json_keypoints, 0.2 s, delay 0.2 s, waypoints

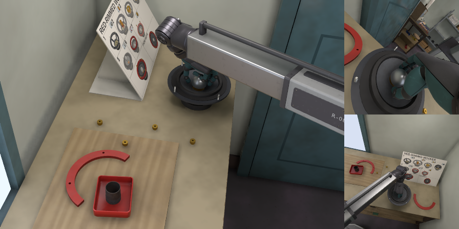R 677 -324 93, -1 -1 -100, -94 -34 1, 56, tips 15 12 122, 24 83 123, 6 83 123, -8 29 68, -17 30 60. Base. Camera 383 818 1059, 23 -68 -70, -92 -37 7
{"arm": {"points": [677.7, -323.0, 212.8, 712.7, -311.2, 92.4, 640.8, -337.2, 93.3], "thumb": [15.2, 11.5, 121.9], "index": [23.5, 82.6, 123.0], "middle": [6.4, 83.3, 122.8], "ring": [-7.8, 28.8, 67.6], "little": [-17.4, 30.5, 59.6]}, "base": [0.0, 0.0, 0.000]}

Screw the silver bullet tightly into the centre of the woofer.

{"arm": {"points": [677.3, -324.5, 212.3, 702.4, -296.0, 92.2, 650.8, -352.8, 92.4], "thumb": [15.1, 11.1, 121.8], "index": [23.2, 83.7, 123.0], "middle": [6.4, 83.2, 122.9], "ring": [-8.6, 30.6, 75.6], "little": [-17.7, 31.1, 68.4]}, "base": [-0.3, 0.0, 0.000]}
